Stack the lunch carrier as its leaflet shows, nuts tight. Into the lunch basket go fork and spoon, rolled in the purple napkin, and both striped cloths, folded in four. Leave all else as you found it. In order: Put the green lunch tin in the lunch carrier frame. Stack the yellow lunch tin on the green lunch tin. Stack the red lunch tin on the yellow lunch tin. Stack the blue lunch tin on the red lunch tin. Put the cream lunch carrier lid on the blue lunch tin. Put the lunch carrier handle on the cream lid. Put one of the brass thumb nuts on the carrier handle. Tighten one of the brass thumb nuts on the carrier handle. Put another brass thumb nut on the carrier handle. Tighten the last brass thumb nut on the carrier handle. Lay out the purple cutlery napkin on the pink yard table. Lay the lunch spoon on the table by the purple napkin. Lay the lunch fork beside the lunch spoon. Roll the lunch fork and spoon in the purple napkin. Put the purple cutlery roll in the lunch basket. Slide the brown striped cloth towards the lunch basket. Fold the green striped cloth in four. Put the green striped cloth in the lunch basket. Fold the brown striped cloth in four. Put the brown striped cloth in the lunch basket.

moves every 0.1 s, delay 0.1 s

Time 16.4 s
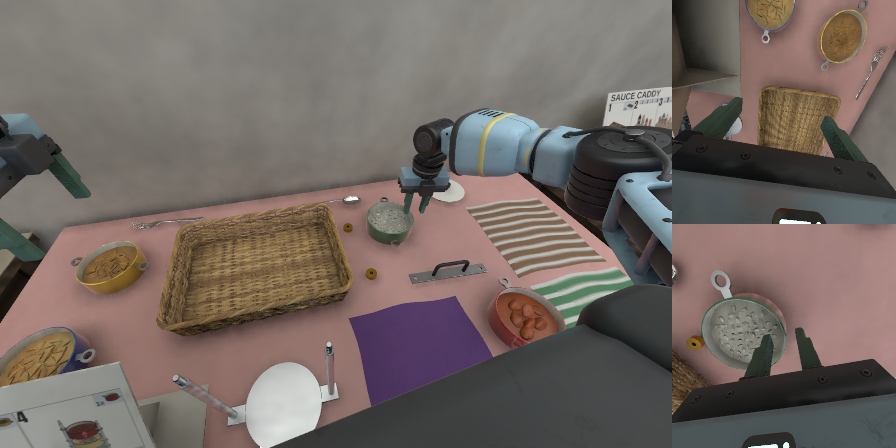C546 R555624384500600500600500504032e589547319 L404565315500600500485500599110e374524245 E482546

hold
R500502500
R500504500
R500505500
R500505500
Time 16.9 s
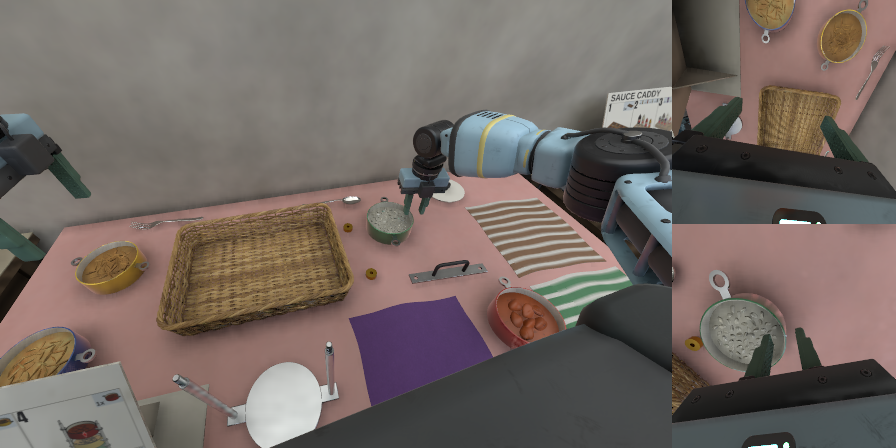C546 R555625384500600500600500504032e589547319 L404565315500600500485500599110e374524245 E482546

R500505500
R500506500
R500506500
R500506500
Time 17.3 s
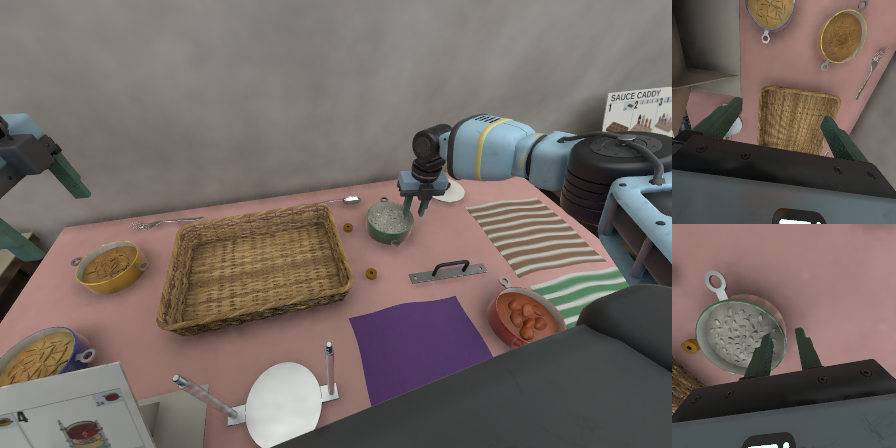C546 R555627384500600500600500504032e589549319 L404565315500600500485500599110e374524245 E482546

R500506500
R500506500
R500506500
R501506500
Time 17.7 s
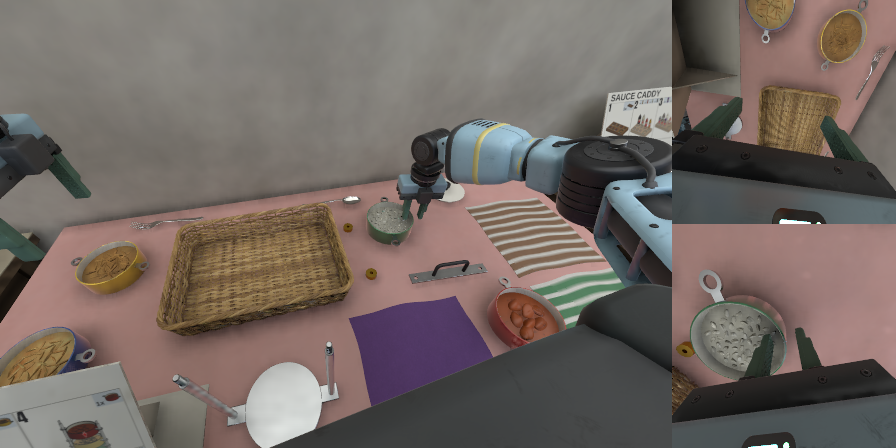C546 R555630384500600500600500504032e588550319 L404565315500600500485500599110e374524245 E482546

R501506500
R501507500
R500500500
hold
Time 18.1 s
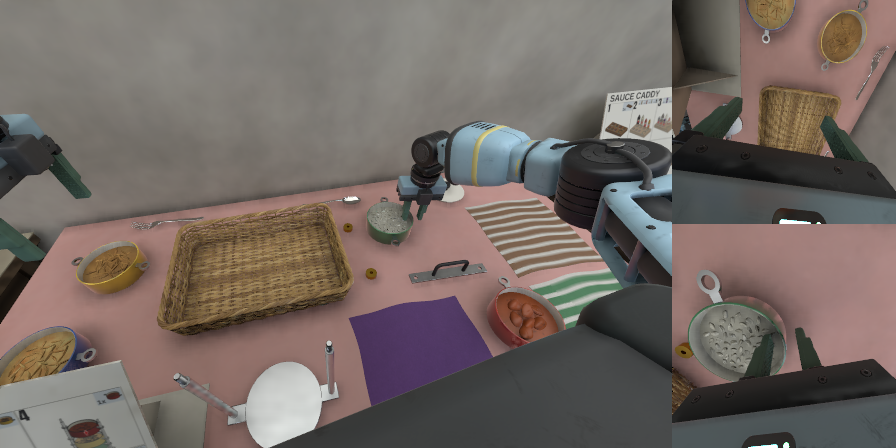C546 R555631385500600500600500504032e588551320 L404565316500600500485500599110e374524246 E482546

hold
hold
hold
hold
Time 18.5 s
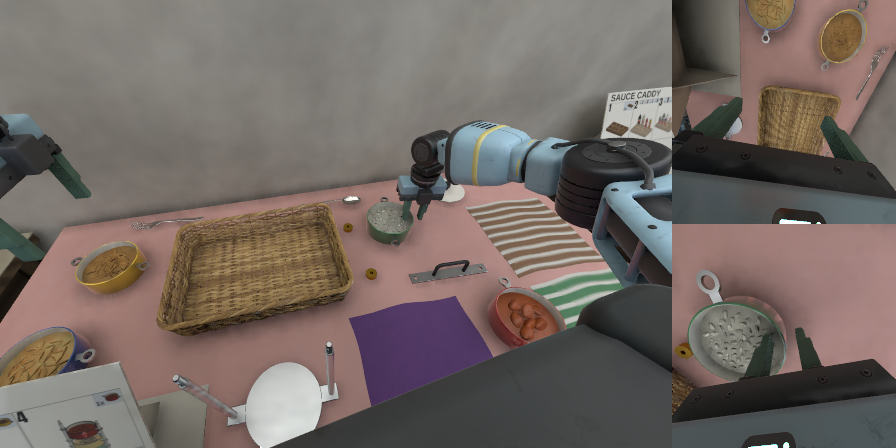C546 R555630384500600500600500504032e588551319 L404565315500600500485500599110e374524245 E482546

R500500500500500500480
L500500500
hold
hold
R500501499
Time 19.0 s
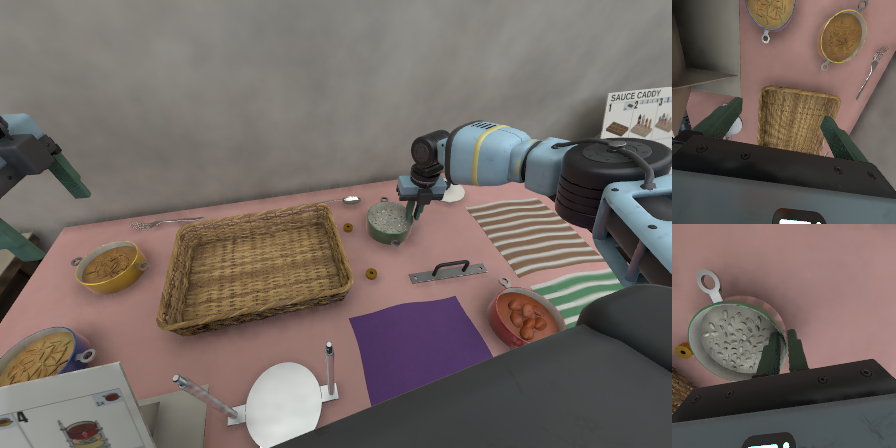C546 R555630384500600500600500504012e588551319 L404565315500600500485500599110e374524245 E482546

R500502499
R500503500
R500500500
hold
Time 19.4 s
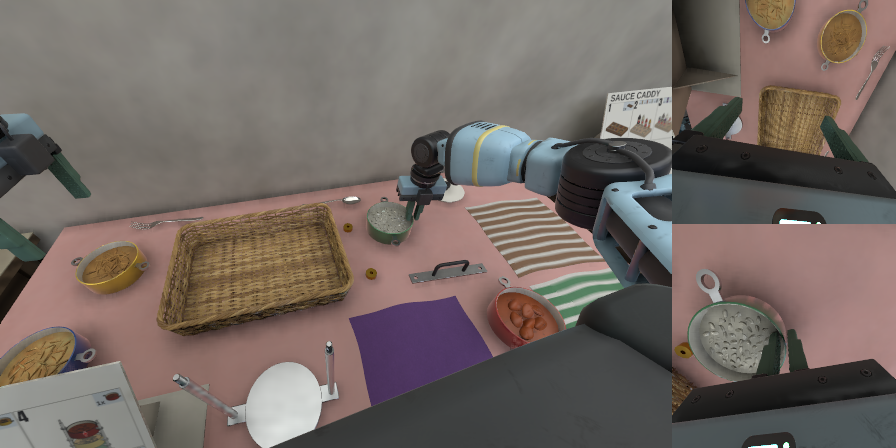C546 R555631384500600500600500504012e588551319 L404565315500600500485500599110e374524245 E482546

hold
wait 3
R500500500500500500488
hold
hold
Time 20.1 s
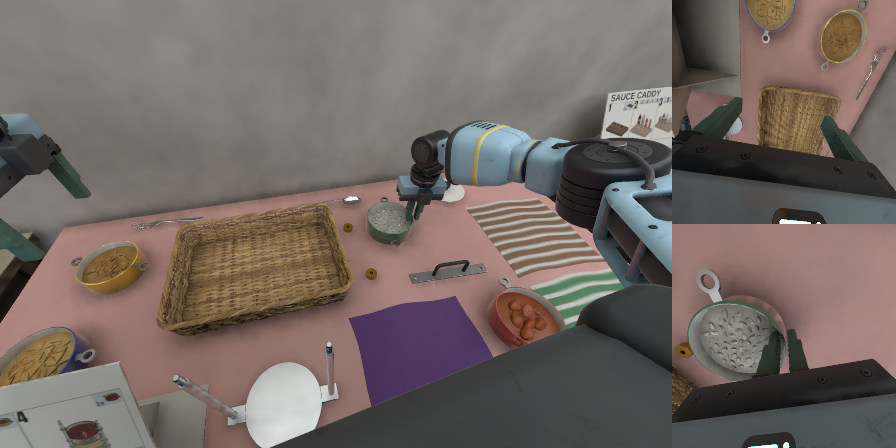C546 R555630384500600500600500504011e588551319 L404565315500600500485500599110e374524245 E482546

hold
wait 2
R500497500
R500494500
R500489500
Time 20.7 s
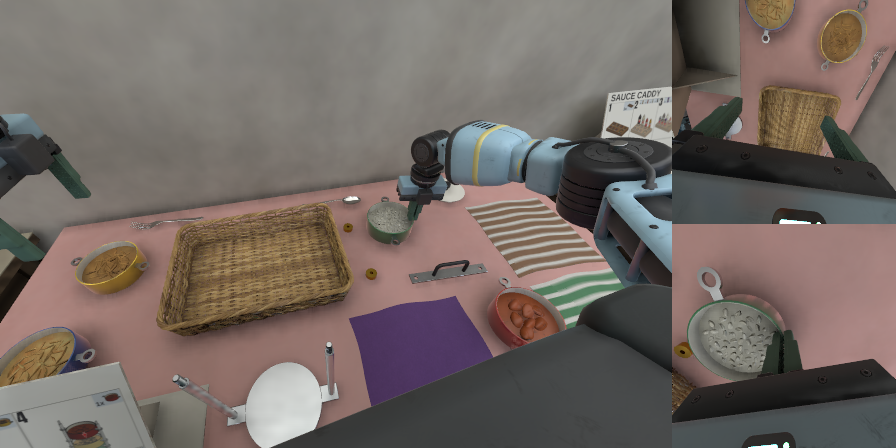C546 R555630384501600500600499504003e588551319 L404565315500600500485500599110e374524245 E482546

R500485500
R499482500
R499482500
R500483500500500502500
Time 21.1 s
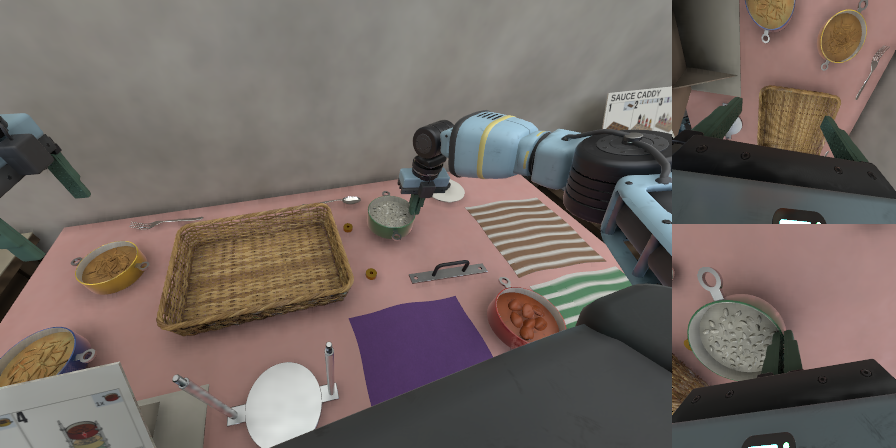C546 R555624384501600500600499504003e590548319 L404565315500600500485500599110e374524245 E482546

R500485500
R500488500
R499492500
R499496500
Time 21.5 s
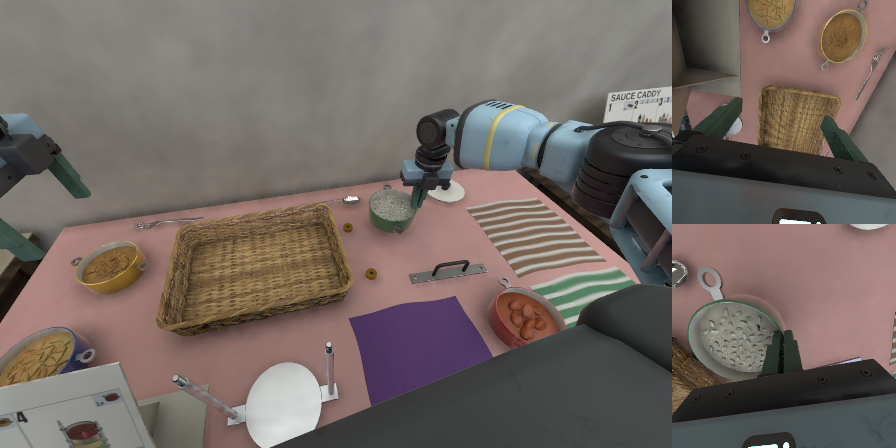C546 R555618384500600500600500504003e591545318 L404565315500600500485500599110e374524245 E482546

hold
hold
R498492497500498501500
R495485493500496501500
R492478490500495501500
